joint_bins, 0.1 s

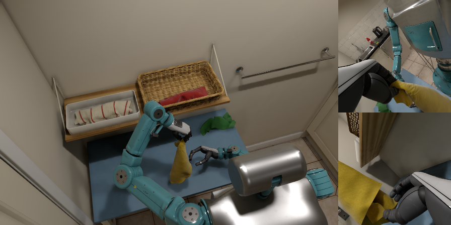R joints 27 14 -45 77 119 -41 -8, 414 89 158, -44 90 -4, 90 44 0, 30, tips 15 24 125, 21 69 126, 4 70 125. L joints 82 40 -44 99 115 -103 -40, 405 167 414, -1 0 -100, 28 96 0, 0, tips 12 -51 120, 20 -53 124, 4 -57 124. Torso joints 352. Base. Camera -164 346 1386, 60 -14 -79, -27 -96 -3

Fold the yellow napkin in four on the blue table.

128 128 128 128 128 128 128 82 128 128 128 128 128 128 128 128 128 128 128 128 128 128 128 128 0 128 128 128 128 128 128 128 128 128 128 128 128 128
